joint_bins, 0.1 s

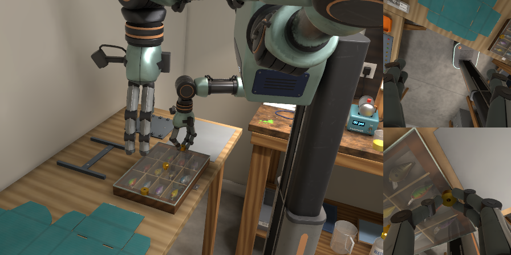R joints -29 20 120 18 -89 148, 259 -303 55, -1 0 -100, -74 -67 0, 14, tips 0 -15 144, 12 15 146, -12 15 146. L joints 11 117 140 -63 78 -46, 313 326 461, 0 0 -100, 0 -100 0, 126, tips 0 75 145, 12 -74 147, -12 -74 147. Torso joints 934. Base. Camera 230 903 763, 0 -89 -46, -100 -3 7

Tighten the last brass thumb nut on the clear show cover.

128 128 128 128 128 140 1 128 120 132 128 134 131 128 134 130 128 128 128 128 128 128 255 128 128 128 128 128 128 128 128 128 128 128 128 128
